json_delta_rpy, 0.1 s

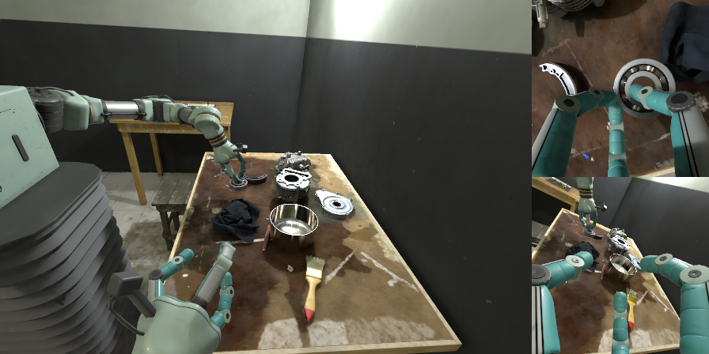R 548 -218 253, 27 96 -7, 96 -27 -2, 59, tips 0 -44 146, 29 17 145, -29 17 145. L 569 318 85, 41 -1 -91, -1 -100 0, 14, tips 0 20 147, 8 -9 143, -7 -10 142. Camera 593 -472 556, 9 86 -51, 100 -7 5

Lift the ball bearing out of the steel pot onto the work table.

{"right": {"grip": 0.52}, "left": {"position": {"x": -13.6, "y": 16.7, "z": -7.6}, "rotation": {"roll": -0.1, "pitch": 0.1, "yaw": 0.9}, "grip": 0.00}}
